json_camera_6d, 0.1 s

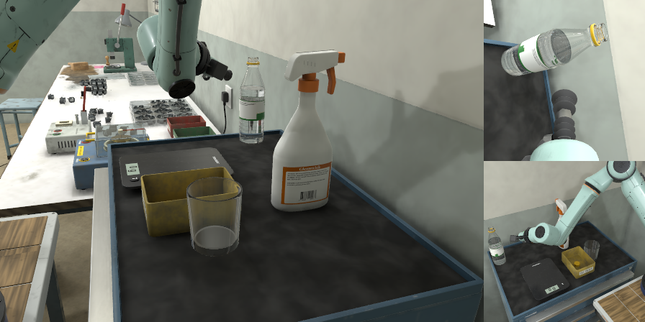R -31 -190 900, 57 12 81, 43 -89 -17, 40. Camera 347, 1 -93 -37
{"arm": {"position": [-0.031, -0.190, 0.900], "rotation": [-0.703, -0.445, 0.555, 0.429, -0.888, -0.167], "gripper": 0.040}}

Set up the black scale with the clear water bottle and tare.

{"arm": {"position": [-0.019, -0.197, 0.931], "rotation": [-0.754, -0.403, 0.518, 0.362, -0.914, -0.183], "gripper": 0.040}}
